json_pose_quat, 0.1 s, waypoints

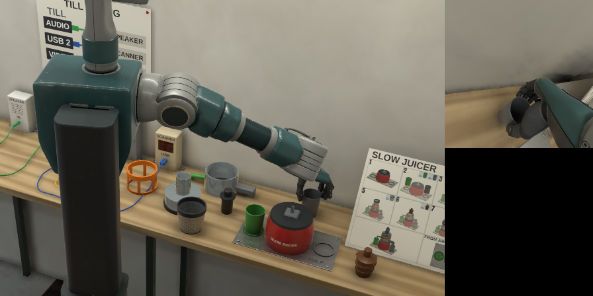R 462 -557 831, 2 0 -100, 49 -87 1, 58, tips 15 10 124, 21 84 126, 4 83 126, -13 84 122, -28 88 109. Base. Camera -1188 -296 1989, 85 1 -52, 5 -100 6
{"arm": {"position": [0.462, -0.557, 0.831], "rotation": [0.001, 0.967, 0.254, 0.008], "gripper": 0.058, "thumb": [0.015, 0.010, 0.124], "index": [0.021, 0.084, 0.126], "middle": [0.004, 0.083, 0.126], "ring": [-0.013, 0.084, 0.122], "little": [-0.028, 0.088, 0.109]}, "base": [0.000, 0.000, 0.000]}

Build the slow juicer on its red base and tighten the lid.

{"arm": {"position": [0.462, -0.558, 0.830], "rotation": [0.002, 0.967, 0.254, 0.008], "gripper": 0.036, "thumb": [0.015, 0.020, 0.124], "index": [0.021, 0.073, 0.126], "middle": [0.004, 0.071, 0.126], "ring": [-0.013, 0.072, 0.122], "little": [-0.028, 0.076, 0.109]}, "base": [0.000, 0.000, -0.001]}
